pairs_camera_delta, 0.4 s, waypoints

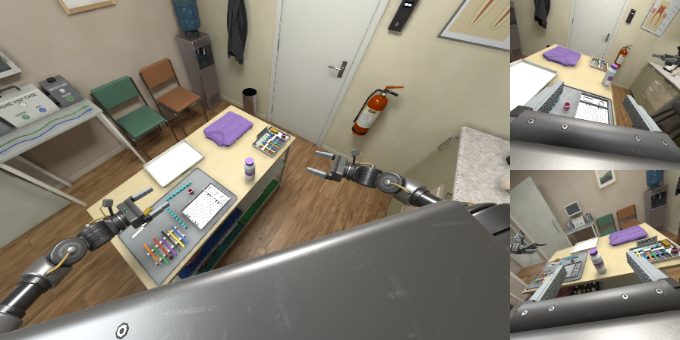R 254 -37 730, -87 -31 40, 50 -63 60, 110. L -394 111 687, 60 -50 62, 80 43 -43, 110. Base. Camera 881, 0 -56 -83

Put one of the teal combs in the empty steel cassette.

R: position x=+0 y=+0 z=-1 rotation rx=+0.1 ry=+0.0 rz=+0.0 | L: position x=+0 y=+1 z=-1 rotation rx=+0.0 ry=-0.1 rz=+0.0 | base forward=+58 left=-5 turn_left=-10.2
